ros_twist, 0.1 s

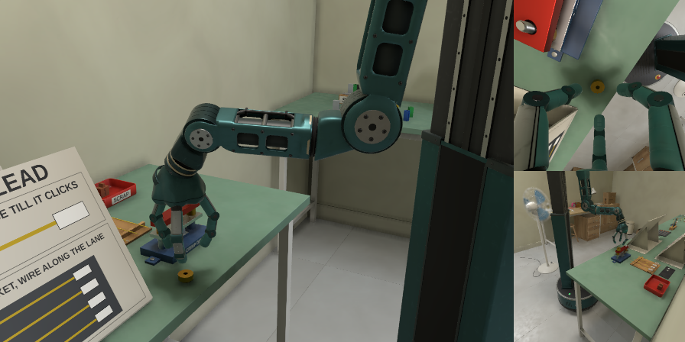R 388 -168 73, -4 3 -100, -67 74 5, 60, tips 0 -38 152, 33 19 152, -33 19 153. Base. Camera 512 648 514, -29 -90 -34, -95 31 1

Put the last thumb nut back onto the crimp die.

twist: {linear: {x: 0.005, y: 0.009, z: -0.086}, angular: {x: -0.02, y: -0.04, z: 0.08}}
gripper: {position: 0.061}
thumb: {thumb_x: 0.000, thumb_y: 0.000, thumb_z: 0.000}
index: {index_x: 0.000, index_y: 0.000, index_z: 0.000}
middle: {middle_x: 0.000, middle_y: 0.000, middle_z: 0.000}
cmd_vel: {linear: {x: 0.000, y: 0.000}, angular: {z: 0.00}}
